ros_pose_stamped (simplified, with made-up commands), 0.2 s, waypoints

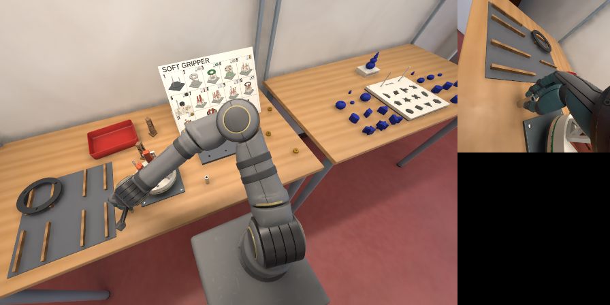R 352 359 37, 0 0 -100, 70 72 0, 8, tips 13 30 105, 20 49 105, 5 51 105. Base. Camera 8 131 662, 55 -23 -80, -38 -93 0
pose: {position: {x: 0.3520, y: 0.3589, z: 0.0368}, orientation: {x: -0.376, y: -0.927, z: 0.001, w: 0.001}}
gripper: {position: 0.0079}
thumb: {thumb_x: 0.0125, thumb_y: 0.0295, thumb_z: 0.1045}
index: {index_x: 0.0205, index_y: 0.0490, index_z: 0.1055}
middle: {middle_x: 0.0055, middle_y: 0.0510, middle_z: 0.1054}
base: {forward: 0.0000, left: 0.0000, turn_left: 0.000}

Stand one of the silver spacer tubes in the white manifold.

pose: {position: {x: 0.3514, y: 0.3588, z: 0.0422}, orientation: {x: -0.376, y: -0.927, z: 0.001, w: 0.001}}
gripper: {position: 0.0000}
thumb: {thumb_x: 0.0137, thumb_y: 0.0388, thumb_z: 0.1020}
index: {index_x: 0.0191, index_y: 0.0435, index_z: 0.1036}
middle: {middle_x: 0.0046, middle_y: 0.0460, middle_z: 0.1034}
base: {forward: -0.0001, left: -0.0001, turn_left: 0.000}
